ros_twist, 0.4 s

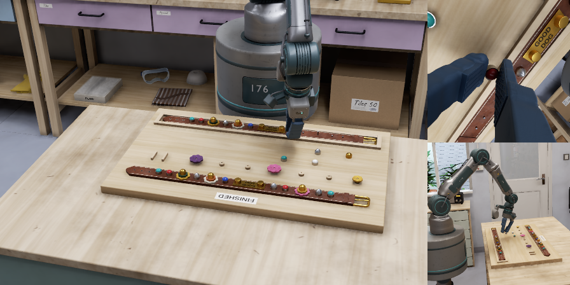R 464 82 73, -32 -5 -95, -94 -15 32, 14. Camera 1890 63 888, -85 -11 -51, -11 99 -3

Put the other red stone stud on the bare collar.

twist: {linear: {x: -0.085, y: 0.070, z: -0.006}, angular: {x: 0.02, y: 0.01, z: -0.48}}
gripper: {position: 0.013}
